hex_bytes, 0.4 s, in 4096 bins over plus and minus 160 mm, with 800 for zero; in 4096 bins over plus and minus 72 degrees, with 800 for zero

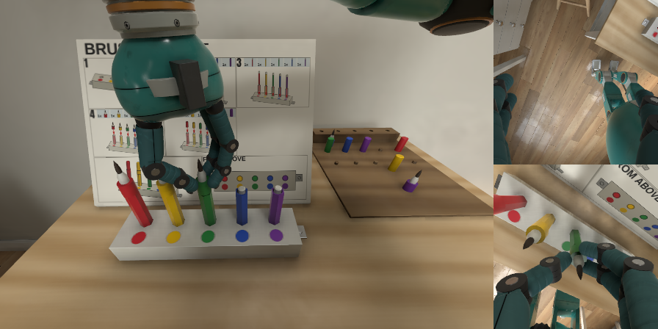R -60 149 173, 4 100 2, 80 -5 60, 8, tips 0 -13 145, 12 12 146, -12 12 147. L -410 -141 -46, 0 100 0, 91 -1 41, 126, tips 0 75 145, 12 -74 147, -12 -74 147. Base. Head -24 37. Camera 278, 0 60 80, 100 0 0

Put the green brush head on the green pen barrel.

7FF8047D481280377BE5280070A8668008CF84B8008D9843800800800800800800000800800800800800800800800800800800800800800
